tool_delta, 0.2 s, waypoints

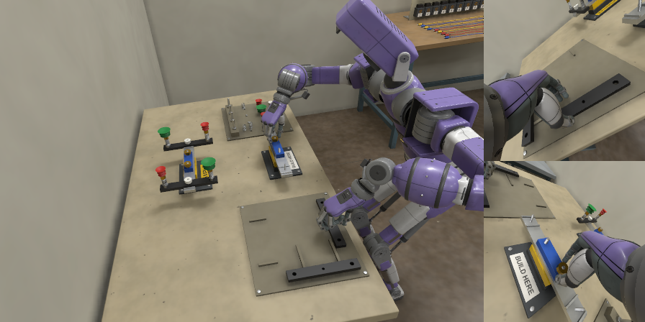R 60 730 1102, 0 100 0, -72 0 -69, 18, tips 15 24 124, 15 70 126, 7 44 74, -10 40 66. L 207 788 700, 0 100 0, 99 0 12, 42, tips 15 -19 124, 24 -75 125, 6 -76 125, -10 -40 66. Base. Camera 825, -6 60 80, 100 9 0

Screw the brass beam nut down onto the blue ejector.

R499500502500500499493t500505500i500494500m500500500r500500500 L500500500500500500499t500500500i500500500m500501500r500500500 B500500500
